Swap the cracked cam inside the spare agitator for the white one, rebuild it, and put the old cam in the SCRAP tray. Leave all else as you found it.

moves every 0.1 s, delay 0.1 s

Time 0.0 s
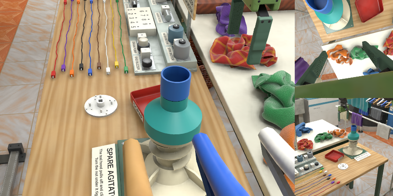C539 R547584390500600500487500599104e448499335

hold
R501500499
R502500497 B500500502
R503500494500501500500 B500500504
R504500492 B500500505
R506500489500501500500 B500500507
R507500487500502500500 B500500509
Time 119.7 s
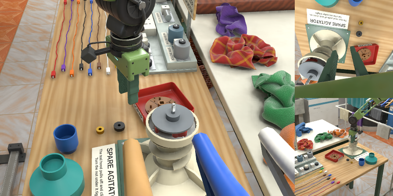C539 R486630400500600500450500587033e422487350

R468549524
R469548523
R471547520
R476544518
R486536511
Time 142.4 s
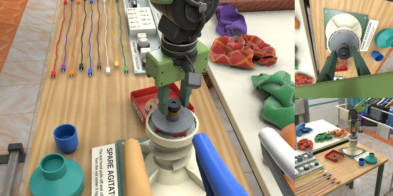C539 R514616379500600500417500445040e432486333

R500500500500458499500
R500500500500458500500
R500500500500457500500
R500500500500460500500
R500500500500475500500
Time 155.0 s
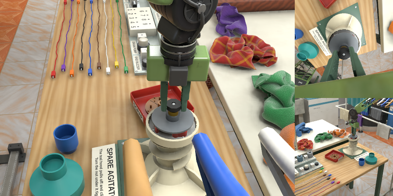C539 R514617379500600500599500485029e432486333

R500500500500543500500
R500500500500543500500
R500500500500540500500
R500500500500525500500
hold
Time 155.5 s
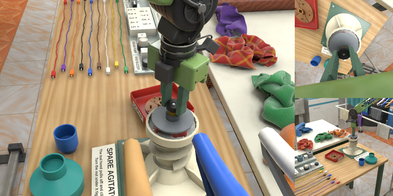C539 R514617379500600500569500427029e432486333

hold
hold
R500500500500498500511
R500500500500494500500
R500500500500481500500
R500500500500466500500
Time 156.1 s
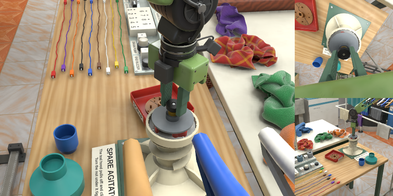C539 R514617379500600500572500430040e432486333

R500500500500459500500
R500500500500458500500
R500500500500458500500
R500500500500458500500
R500500500500458500500
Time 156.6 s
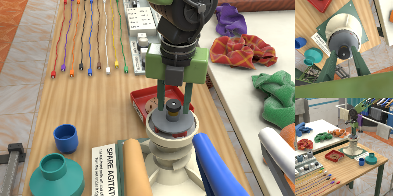C539 R514617379500600500599500490040e432486333

R500500500500458500500
R500500500500458500500
R500500500500458500500
R500500500500458500500
R500500500500458500500
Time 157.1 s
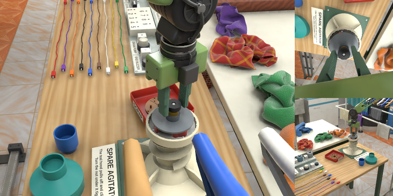C539 R514617379500600500578500562040e432486333

R500500500500458500500
R500500500500458500500
R500500500500458500500
R500500500500458500500
R500500500500458500500
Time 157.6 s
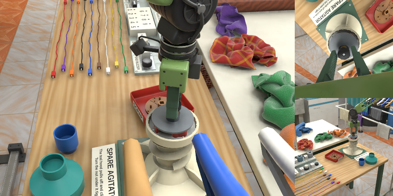C539 R514617379500600500504500600040e432486333

R500500500500458500500
R500500500500457500500
R500500500499460500500
R500500500499475500500
R500500501500491500500
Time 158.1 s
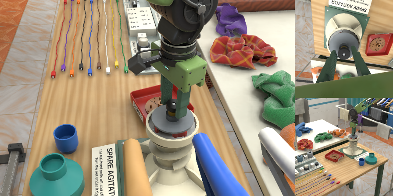C539 R514617379500600500436500577040e432486334

hold
hold
R500500500500502500479
R500500500500506500500
R500500500500519500500
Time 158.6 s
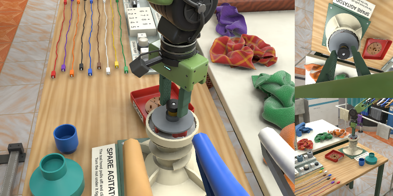C539 R514617379500600500435500576032e432486333

R500500500500533500500
R500500500500540500500
R500499500500541500500
R500499500500541500500
R500499500500541500500
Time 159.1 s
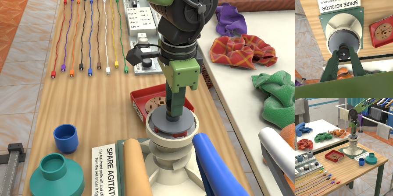C539 R514617379500600500484500599029e432486333

R500499500500541500500
R500499500500541500500
R500499500500541500500
R500499501500541500500
R500499501500541500500
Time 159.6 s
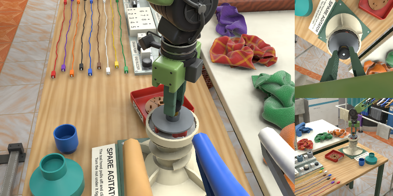C539 R514617378500600500562500578029e432486333

R500500501500541500500
R500500500500541500500
R500500501500541500500
R500500501500541500500
R500500501500541500500
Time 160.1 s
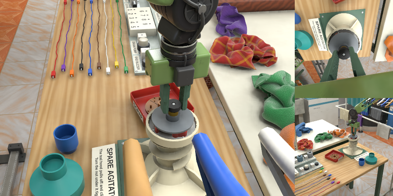C539 R514617378500600500598500522029e432486334

R500500501500542500500
R500500501500533500500
R500500501500517500500
hold
R500500501500503500500
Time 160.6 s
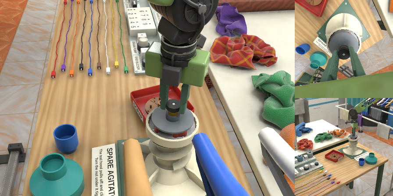C539 R514617378500600500594500466029e432486334

hold
hold
R500500500500500500500
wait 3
R500500500500500500513
hold
hold
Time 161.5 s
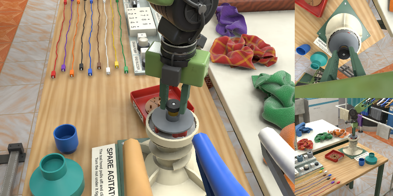C539 R514617378500600500594500465033e432486334

hold
R500496500
R500487501500502500500
R498478500500501500500
R494474499500496499500
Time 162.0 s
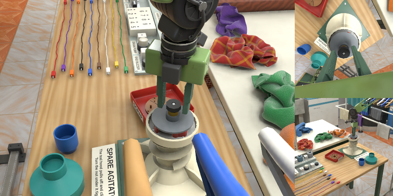C539 R514614379500600500593500463042e430484332

R487477497500488500508
R475488496500477500500
R465499494500468500510
R458505493500465500500
R458509493500465501503
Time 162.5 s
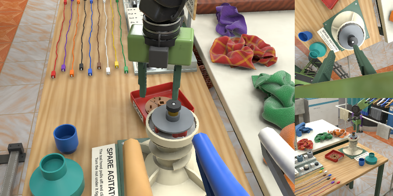C539 R504607377500600500600500494056e421478329

R462512493500466501500
R465515493500465500503
R463521493500463500500
R459526493500462500503
R457527493500461501500
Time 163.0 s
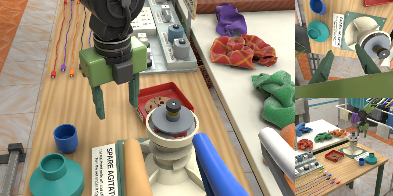C539 R483614373501600500583500556062e411472328

R457528492500461501503
R457528493500461500500
R458527493500462500503
R460525493500464500500
R465524493500468501500
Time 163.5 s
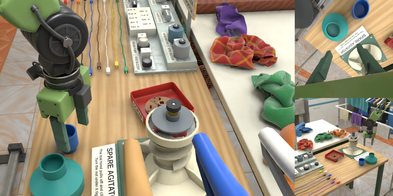C539 R459630369501600500519499598071e406471331

R474523495499476501500
R484523497499485500500
R492523499500493500500
R498518499
R501510500
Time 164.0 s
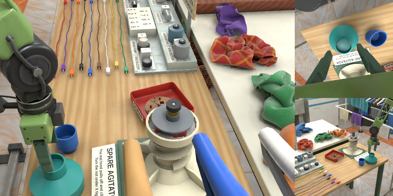C539 R448642368500600500487500599071e409474337

hold
hold
hold
R500506500
R500513500
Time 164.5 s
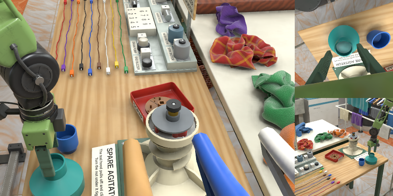C539 R448645368500600500487500599071e411476338

R501517500
R500517500
R500515500
R500511500
R500505500
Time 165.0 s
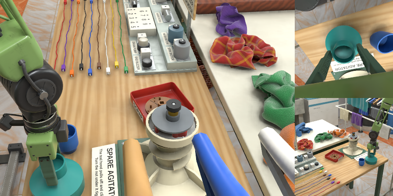C539 R449653368500600500487500599071e417481343

hold
hold
R500500500500500500474
hold
hold
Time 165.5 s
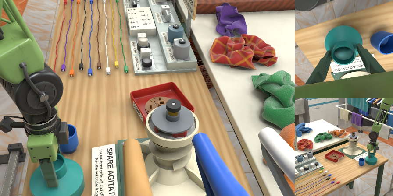C539 R449653368500600500487500599068e418481343

hold
hold
hold
hold
hold
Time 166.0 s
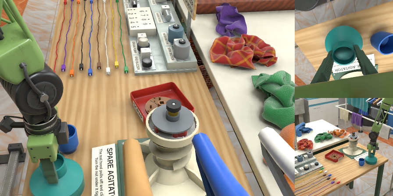C539 R449653368500600500487500599055e418481343

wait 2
R500489500
R502477500
R510465501
R521460504
R530455506
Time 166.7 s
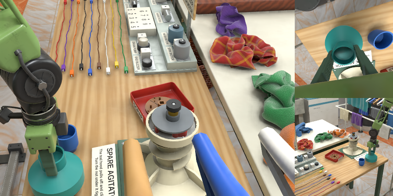C539 R450645368500600500487500599055e412476338

R535454507
R538454506
R538454506
R537454507
R537454507
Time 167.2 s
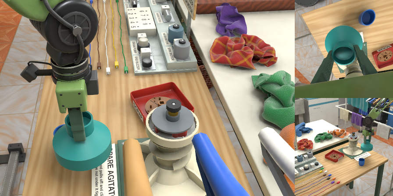C539 R471618371500600500487500599055e405469326

R538455507
R539457507
R543462507
R547469509
R553484510
